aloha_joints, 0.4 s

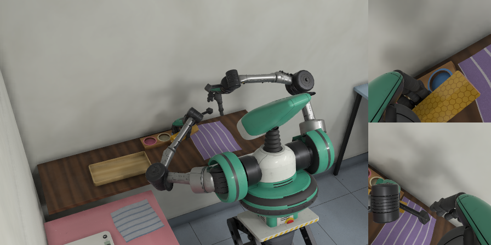R joints 147 11 -82 94 -84 99 -97, 423 85 322, 0 0 -100, 100 0 0, 96, tips 15 -12 123, 21 106 124, 4 106 125, -13 107 122, -28 104 102. L joints 73 44 -49 114 41 -98 59, 571 173 73, 1 0 -100, -98 -19 -1, 28, tips 15 -23 124, 21 -66 125, 4 -65 124, -13 -68 121, -27 -68 109. Torso joints 151. Base. Camera -933 825 1403, 73 -32 -61, -39 -92 0
[1.278, 0.775, -0.852, 1.991, 0.714, -1.708, 1.035, 0.29, 0.015, -0.023, 0.124, 0.021, -0.066, 0.125, 0.004, -0.065, 0.124, -0.013, -0.068, 0.121, -0.027, -0.068, 0.109, 2.558, 0.192, -1.434, 1.633, -1.472, 1.719, -1.688, 1.00, 0.015, -0.012, 0.123, 0.021, 0.106, 0.124, 0.004, 0.106, 0.125, -0.013, 0.107, 0.122, -0.028, 0.104, 0.102, 0.151, 0.000, 0.000, 0.000]

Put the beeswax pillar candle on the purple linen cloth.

[1.354, 0.540, -0.966, 1.916, 0.676, -1.712, 1.020, 0.14, 0.015, -0.042, 0.120, 0.021, -0.056, 0.123, 0.004, -0.060, 0.122, -0.013, -0.065, 0.120, -0.026, -0.066, 0.109, 2.558, 0.194, -1.433, 1.635, -1.472, 1.719, -1.687, 1.00, 0.015, -0.012, 0.123, 0.021, 0.106, 0.124, 0.004, 0.106, 0.125, -0.013, 0.107, 0.122, -0.028, 0.104, 0.102, 0.151, 0.000, 0.000, 0.000]
